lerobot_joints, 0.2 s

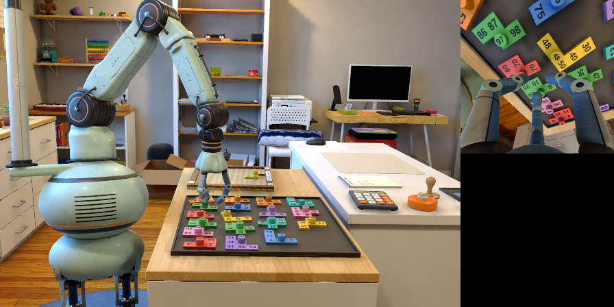R joints 132 41 116 15 32 22, -334 -331 795, 1 1 -100, -98 -22 -1, 33, tips 0 -25 147, 21 12 146, -21 12 146. Torso joints 191. Base. Camera -1521 -6 1197, 93 -30 -21, -30 -95 2
{"j1.pos": 131.6, "j2.pos": 40.9, "j3.pos": 115.8, "j4.pos": 15.3, "j5.pos": 32.1, "j6.pos": 22.2, "grip.pos": 23, "thumb_x.pos": 0.0, "thumb_y.pos": -24.7, "thumb_z.pos": 146.7, "index_x.pos": 21.5, "index_y.pos": 12.2, "index_z.pos": 146.3, "middle_x.pos": -21.3, "middle_y.pos": 12.1, "middle_z.pos": 146.2, "t1.pos": 190.5, "forward.pos": 0.0, "left.pos": 0.0, "turn_left.pos": 0.0}

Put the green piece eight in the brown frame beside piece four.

{"j1.pos": 136.6, "j2.pos": 42.5, "j3.pos": 115.1, "j4.pos": 14.4, "j5.pos": 31.2, "j6.pos": 18.9, "grip.pos": 23, "thumb_x.pos": 0.0, "thumb_y.pos": -24.7, "thumb_z.pos": 146.6, "index_x.pos": 21.6, "index_y.pos": 12.3, "index_z.pos": 146.2, "middle_x.pos": -21.4, "middle_y.pos": 12.3, "middle_z.pos": 146.2, "t1.pos": 190.5, "forward.pos": 0.0, "left.pos": 0.0, "turn_left.pos": 0.0}
